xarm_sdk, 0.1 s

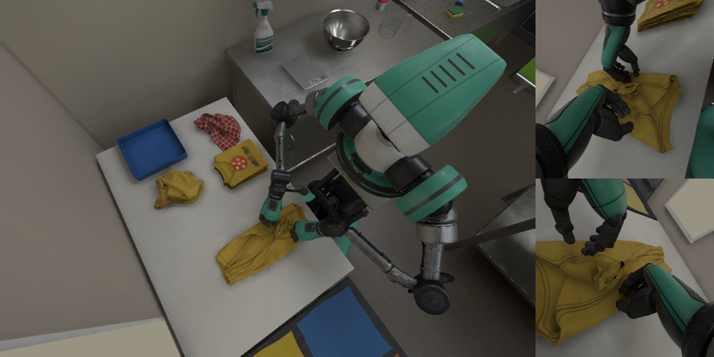R 384 -67 841, -1 0 -100, 76 65 -1, 12, tips 15 33 125, 21 60 125, 4 60 125, -13 61 122, -28 63 109. L 325 46 868, 0 1 -100, -77 64 1, 14, tips 15 -32 124, 21 -61 125, 4 -61 125, -12 -62 122, -28 -64 109. Base. Camera 629 162 1916, -28 -34 -90, -83 55 5
right.set_servo_cartesian([383.6, -66.9, 840.6, -179.6, -0.3, 130.2])
right.set_gripper_position(108)
right.move_thumb(15.1, 33.2, 124.6)
right.move_index(20.9, 60.5, 125.2)
right.move_middle(4.0, 60.5, 125.0)
right.move_ring(-12.6, 60.9, 121.8)
right.move_little(-28.0, 63.1, 109.5)
left.set_servo_cartesian([324.6, 45.8, 867.6, 179.6, 0.3, -129.8])
left.set_gripper_position(123)
left.move_thumb(14.9, -32.4, 124.3)
left.move_index(20.9, -61.4, 125.3)
left.move_middle(4.5, -61.1, 125.4)
left.move_ring(-12.4, -61.8, 121.8)
left.move_little(-27.7, -64.0, 109.1)
base.move(0.0, 0.0, 0.0)

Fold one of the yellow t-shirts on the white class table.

right.set_servo_cartesian([383.7, -66.9, 838.3, -179.6, -0.3, 130.2])
right.move_thumb(15.2, 32.9, 124.7)
right.move_index(20.9, 60.6, 125.2)
right.move_ring(-12.6, 61.0, 121.8)
right.move_little(-28.0, 63.2, 109.5)
left.set_servo_cartesian([324.6, 45.9, 867.5, 179.6, 0.2, -129.8])
left.set_gripper_position(121)
left.move_thumb(14.9, -32.4, 124.4)
left.move_middle(4.5, -61.2, 125.4)
left.move_ring(-12.4, -61.9, 121.8)
left.move_little(-27.6, -64.1, 109.1)
